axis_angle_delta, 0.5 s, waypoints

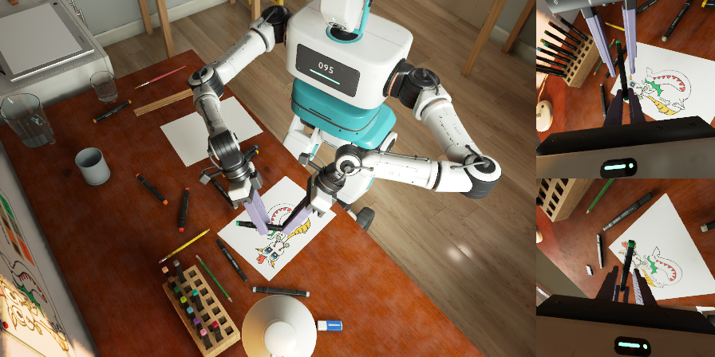R 554 91 111, 6 52 -85, -81 -47 -34, 34. L 521 147 114, 50 -27 -82, -82 -46 -34, 13. Base. Camera 1034 441 1133, -48 -34 -81, -60 80 2

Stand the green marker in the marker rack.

right position: 1.9 -10.1 5.7; rotation: -0.69 -0.08 -0.72 16.3; gripper: 3.7
left position: 4.8 -2.0 4.2; rotation: 0.62 0.07 -0.78 33.0; gripper: 0.0
base: 0.0 0.0 0.0
